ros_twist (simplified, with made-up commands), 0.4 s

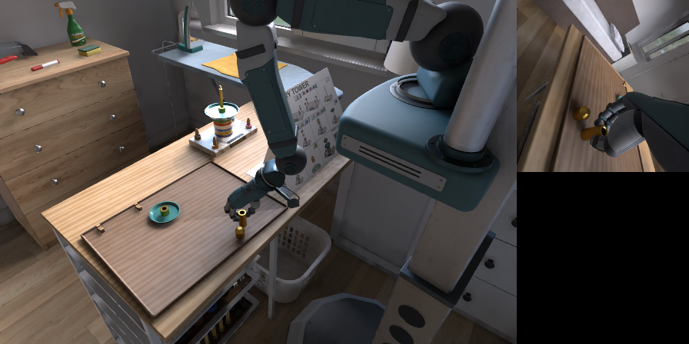R 364 227 868, 25 -15 -96, 52 85 0, 14, tips 16 33 124, 24 62 125, 6 61 125. Base. Camera -139 668 1534, 56 -56 -61, -71 -71 0

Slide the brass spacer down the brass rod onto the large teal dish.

twist: {linear: {x: 0.030, y: -0.019, z: 0.126}, angular: {x: -0.01, y: 0.00, z: -0.08}}
gripper: {position: 0.000}
thumb: {thumb_x: -0.001, thumb_y: 0.003, thumb_z: 0.000}
index: {index_x: -0.001, index_y: -0.004, index_z: -0.002}
middle: {middle_x: 0.000, middle_y: -0.004, middle_z: -0.001}
cmd_vel: {linear: {x: 0.000, y: 0.000}, angular: {z: 0.000}}
